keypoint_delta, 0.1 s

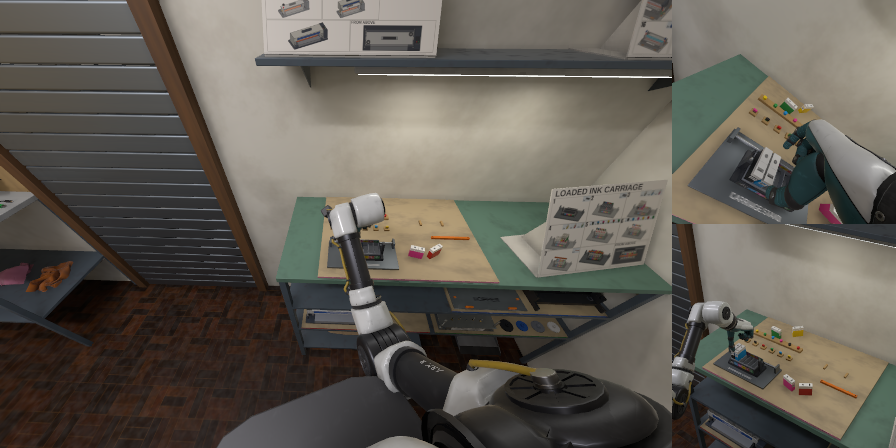R 69 543 519, 0 100 0, 5 0 100, 40, tips 15 9 124, 15 85 125, 7 43 74, -10 40 66, -22 39 59. Base. Camera 665, 0 69 72, 100 0 0

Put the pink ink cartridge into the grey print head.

R501500500500500505499500496t500501500i500499500m500500500r500500500l500500499 B500500500
